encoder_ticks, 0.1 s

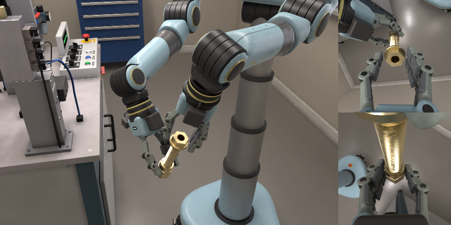R joints 36 -10 45 23 -73 -79, 570 -19 965, 10 51 -85, 98 -19 -1, 36. L joints 48 -13 46 14 -98 34, 581 30 1082, -11 -37 -92, -41 86 -30, 45. Torso joints 692. Camera 1023 301 1471, -70 -48 -53, -56 83 0
2454,1932,2563,2310,1213,1155,36,2599,1905,2574,2209,936,2437,45,692

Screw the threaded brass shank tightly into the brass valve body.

2451,1933,2570,2313,1209,1155,0,2596,1905,2578,2207,934,2746,45,692
